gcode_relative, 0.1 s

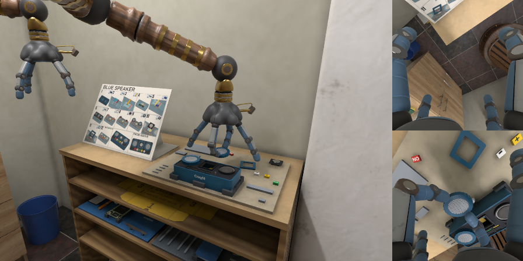R 678 -372 71, 1 0 -100, -98 19 -1, 51, tips 0 -34 166, 126 0 172, 0 36 167, -127 0 172. L 609 297 262, 0 0 -100, 0 -100 0, 195, tips 0 110 179, 110 0 179, 0 -110 179, -110 0 179. Camera -52 -509 373, 91 29 -29, 30 -95 1

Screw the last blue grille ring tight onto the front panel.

T1 G91 G1 X-11.6 Y-6.2 Z3.0 A0.0 B-0.1 C8.4 S36.1
